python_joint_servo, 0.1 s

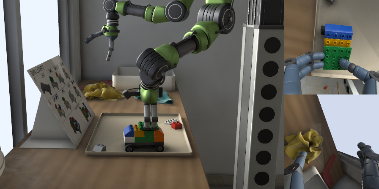R joints 18 17 83 6 -106 -4, 623 -369 254, 58 -5 -81, 78 -25 57, 126, tips 0 -75 146, 12 74 147, -12 74 147. L joints 47 5 70 33 -105 49, 357 415 83, 1 -8 -100, 11 -99 8, 32, tips 0 25 129, 12 -24 131, -12 -24 131. Torso joints 815. Base. Camera 360 1599 453, 2 -98 -22, -100 -2 1
right.servo_j([0.322, 0.302, 1.452, 0.108, -1.844, -0.068])
right.gripper.move(0.126)
right.move_thumb(0.000, -0.075, 0.146)
right.move_index(0.012, 0.074, 0.147)
right.move_middle(-0.012, 0.074, 0.147)
left.servo_j([0.816, 0.079, 1.227, 0.584, -1.827, 0.861])
left.gripper.move(0.032)
left.move_thumb(0.000, 0.025, 0.129)
left.move_index(0.012, -0.024, 0.131)
left.move_middle(-0.012, -0.024, 0.131)
torso.move(0.815)
base.move(0.000, 0.000, 0.000)

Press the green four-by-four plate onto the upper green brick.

left.servo_j([0.816, 0.081, 1.218, 0.584, -1.821, 0.858])
left.gripper.move(0.017)
left.move_thumb(0.000, 0.004, 0.117)
left.move_index(0.012, -0.007, 0.123)
left.move_middle(-0.012, -0.007, 0.123)
